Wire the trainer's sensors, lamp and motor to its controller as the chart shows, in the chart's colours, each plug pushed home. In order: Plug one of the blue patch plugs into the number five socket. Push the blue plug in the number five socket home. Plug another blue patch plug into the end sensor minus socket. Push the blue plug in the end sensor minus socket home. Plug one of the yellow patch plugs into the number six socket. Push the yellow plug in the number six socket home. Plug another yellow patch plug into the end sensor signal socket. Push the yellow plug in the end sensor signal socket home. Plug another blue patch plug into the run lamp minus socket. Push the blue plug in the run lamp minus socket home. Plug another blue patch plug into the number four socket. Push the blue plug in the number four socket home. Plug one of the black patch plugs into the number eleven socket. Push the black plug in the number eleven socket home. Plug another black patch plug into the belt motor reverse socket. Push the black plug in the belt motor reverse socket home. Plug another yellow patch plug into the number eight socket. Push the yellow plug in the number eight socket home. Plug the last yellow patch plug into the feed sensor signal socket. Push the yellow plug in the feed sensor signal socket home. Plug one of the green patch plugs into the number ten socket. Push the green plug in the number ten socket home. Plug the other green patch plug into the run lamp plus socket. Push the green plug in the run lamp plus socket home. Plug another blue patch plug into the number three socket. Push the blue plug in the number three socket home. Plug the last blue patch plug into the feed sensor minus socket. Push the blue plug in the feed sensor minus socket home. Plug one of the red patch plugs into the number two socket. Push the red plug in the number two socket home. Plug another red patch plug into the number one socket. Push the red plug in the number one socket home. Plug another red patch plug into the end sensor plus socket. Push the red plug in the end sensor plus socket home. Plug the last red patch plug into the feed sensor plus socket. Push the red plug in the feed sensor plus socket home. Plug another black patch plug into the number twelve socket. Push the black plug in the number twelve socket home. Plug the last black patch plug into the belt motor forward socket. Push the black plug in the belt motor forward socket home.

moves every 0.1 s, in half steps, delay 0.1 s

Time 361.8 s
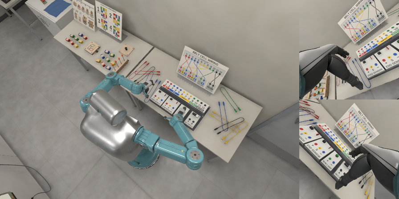C565 R520829355500600500551500586096t515488623i521606624m504606625e532754270 L462813409500600500449500414096t515512623i521394624m504394625e391789426

hold
Lm500502500
Li498500500m500519499
Li496500500m500544485
Li495500500m501555462
Lm502540457
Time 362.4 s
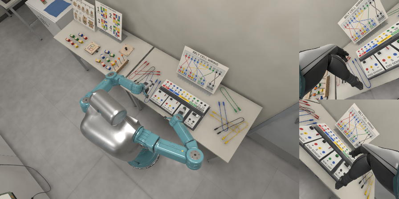C565 R521829355500600500551500586096t515488623i521606624m504606625e532754270 L462813409500600500449500414080t515512623i517394624m504439609e391789426

Li498500500m502517469
Lm501504487
Lm500501494
Lm500500496
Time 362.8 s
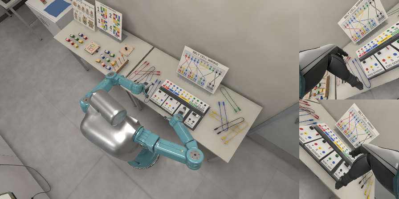C565 R521829355500600500551500586096t515488623i521606624m504606625e532754270 L462813409500600500449500414072t515512623i516395624m506456578e391789426

Rm500498500
Ri498500500m500481499 Lm500500498
Ri496500500m500456485
Ri495500500m501445462
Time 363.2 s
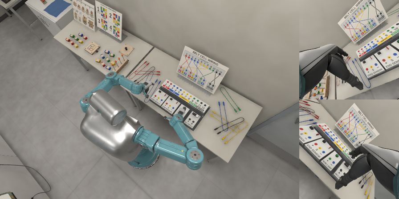C565 R521829355500600500551500586091t515488623i519605624m504583622e532754270 L462813409500600500449500414072t515512623i516395624m506456574e391789426

Rm502460457
Ri498500500m502483469
Rm501496487
Rm500499493
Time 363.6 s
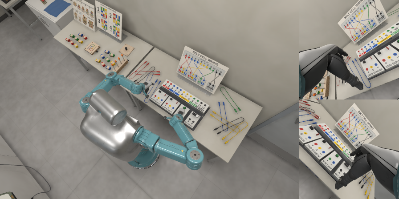C565 R521829355500600500551500586072t515488623i516605624m506544579e532754270 L462813409500600500449500414072t515512623i516395624m506456574e391789426

hold
R500504500m500500497 L500504500e500512498
R502516500e499540490 L500516500e503534492
R502530502e498574484 L500530500e505550495
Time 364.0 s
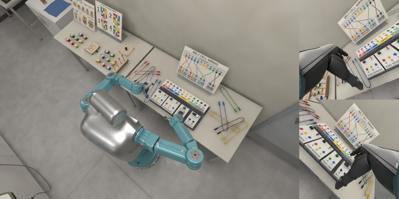C565 R521830355500600500551500586072t515488623i516605624m506544575e532757269 L462814409500600500449500414072t515512623i516394624m506456574e392792425

R502546504498500502500e499578492 L502544500e506550503
R502560504e504570502 L502554502e503544508
R504566502496500502500e505564507 L500556502e501540510
R502558502e505554507 L500548500e503536510
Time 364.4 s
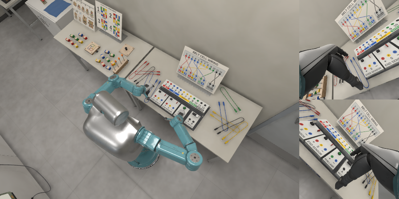C565 R521842356499600498551502586072t515488623i516605624m506544574e532773269 L462825409500600500449500414072t515512623i516394624m506456574e392802426

R500550502498500502500e505544507 L500542500e505534511
R500546502498500502500e505542509 L500540500e505532513
R502548502e505542509 L500540500e507532513
R502550504498500502500e505542509 L500542500e507532513
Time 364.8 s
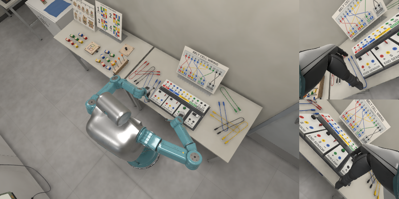C565 R521851356498600496551504586072t515488623i516605624m506544574e533780270 L462833409500600500449500414072t515512623i516394624m506456574e393807428

R502552502498500502500e505544509 L500542500e507532513
R502552502496500502500e505544509 L500540500e507532513
R502550504496500502500e507542511 L500538500e507530513
R500546500e507532511 L498534500e509526513
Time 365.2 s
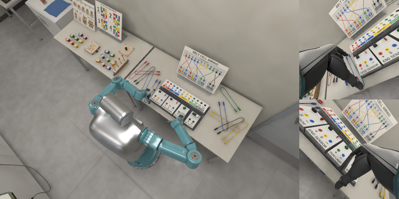C565 R521862357497600494551507586072t515488623i516605624m506544574e534790272 L462842409500600500449500414072t515512623i516394624m506456574e394814431

R502528500498500502500e505514509 L498522500e510520513
R502508502
R500502500
L500498498
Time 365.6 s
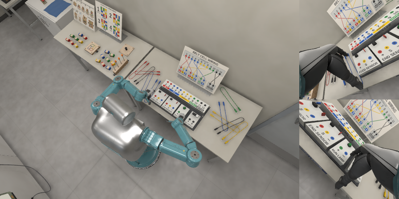C565 R522867357496600493551508586072t515488623i516605624m506544574e535794274 L462845409500600500449500414072t515512623i516394624m506456574e396818433

hold
hold
L487482507490502499500t500499500i500501500e478484516
L472460513478504495500t500494502i500506502e454466531
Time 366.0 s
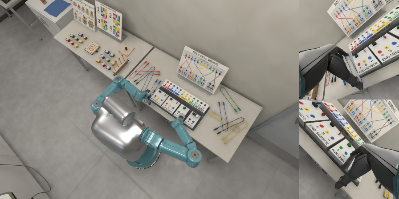C565 R522867357496600493551508586072t515488623i516605624m506544574e535794274 L462845409500600499449499414072t515512623i516395624m506456574e396818433

L451444522469504492500t500489501i500511501e420450543
L432440526461504491500t500485501i500515501e388442545
L416438530456502485500i500511500e350446539
L403442535454502480500t500490500i500510500e328476520
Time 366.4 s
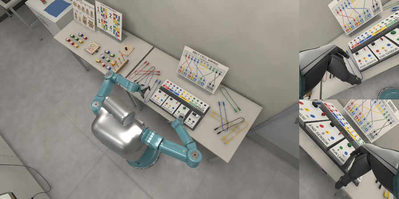C565 R522867357495600493551508586072t515488623i516605624m506544574e535794274 L448832413508596472445481419049t515497625i516410626m506456574e372806443

L394452542455500474500t500489500i500512500e312506492
L392464548459496469500t500488500i500511500
L391480551470492466500t500490500i500511500
L395494554478488467500t500491500i500512500
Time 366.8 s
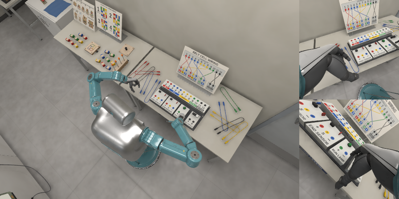C565 R522867357495600493551508586072t515488623i516605624m506544574e535794274 L429823420526582449442471424032t515486625i516422626m506456574e342807439

L410502548487488472500t500491500i500512500
L422506543494488479500t500490500i500506500
L433510536500488484500t500499499
L437514535502488484500t500493498i500510498m500500499
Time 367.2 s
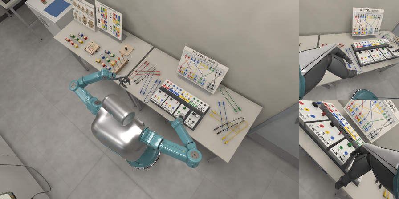C565 R522867357495600493551508586072t515488623i516605624m506544574e535794273 L410824430546571447444477420015t515475625i516434626m506456574e305797415

L433518538506488485500t500498500i500503500m500500501
L424522545510486485500t500497501m500500501e458432416
L422524545514484486500t500498501e469454424
L426524544517484490500i499498500
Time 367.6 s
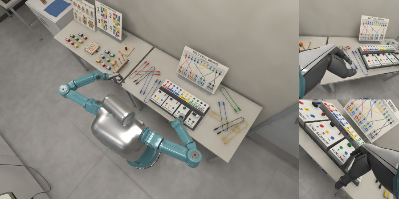C565 R522867357495600493551508586072t515488623i516605624m506544574e535794274 L395828439559568457450489414010t515472625i516437626m506457575e295784398

L439516535519486494500
L455510523516490498500
L476504511
hold
